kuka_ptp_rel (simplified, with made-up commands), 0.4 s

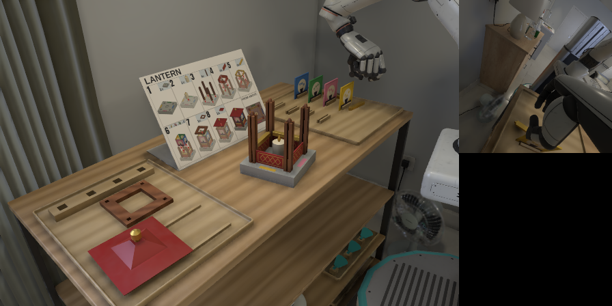R joints 31 46 67 -62 132 116, 490 -349 107, -6 -4 -100, -97 25 4, 8, tips 24 46 155, 25 88 157, 9 61 105, -14 57 94, -30 55 85. Torso joints 474. Base. Camera 130 1059 585, 51 -70 -49, -82 -56 -6

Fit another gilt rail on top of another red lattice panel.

PTP_REL {A1 0.93, A2 4.40, A3 0.50, A4 5.87, A5 -7.76, A6 6.87}
